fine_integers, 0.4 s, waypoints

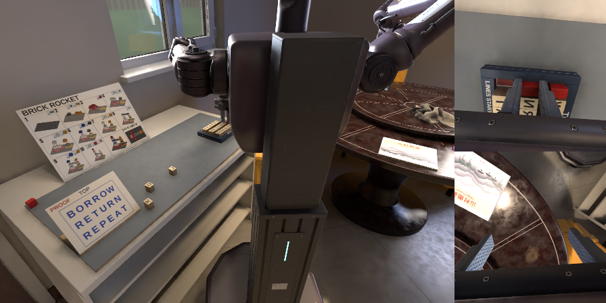R 398 -467 279, 0 0 -100, 0 100 0, 110. L 588 145 48, 0 0 -100, -58 -82 0, 24. Base. Camera -552 162 582, 84 -2 -53, -3 -100 -1
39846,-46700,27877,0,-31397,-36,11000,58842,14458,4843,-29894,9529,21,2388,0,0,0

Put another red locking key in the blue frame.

39880,-46711,27861,0,-31392,-41,11000,58850,14412,4784,-29981,9557,-7,3921,8,-6,4
